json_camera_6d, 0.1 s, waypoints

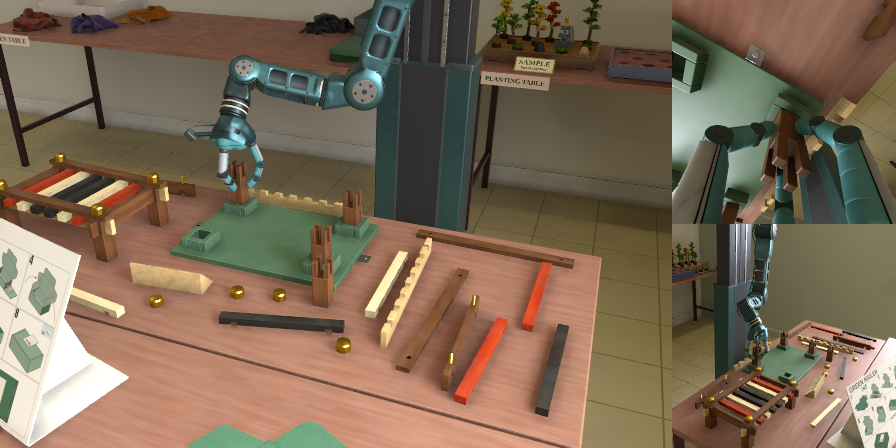R -223 -94 1531, 2 89 46, 40 -43 81, 30, tips 0 -20 150, 21 12 151, -22 13 151. Base. Camera 1466, 0 -88 -47
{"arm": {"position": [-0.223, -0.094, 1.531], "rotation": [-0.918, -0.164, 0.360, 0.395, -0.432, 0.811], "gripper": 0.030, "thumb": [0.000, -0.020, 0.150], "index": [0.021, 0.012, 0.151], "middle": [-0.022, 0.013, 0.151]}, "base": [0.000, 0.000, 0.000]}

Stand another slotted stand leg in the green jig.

{"arm": {"position": [-0.223, -0.088, 1.534], "rotation": [-0.918, -0.164, 0.360, 0.395, -0.432, 0.811], "gripper": 0.015, "thumb": [0.000, -0.017, 0.148], "index": [0.007, 0.007, 0.146], "middle": [-0.010, 0.007, 0.146]}, "base": [0.000, 0.000, 0.000]}
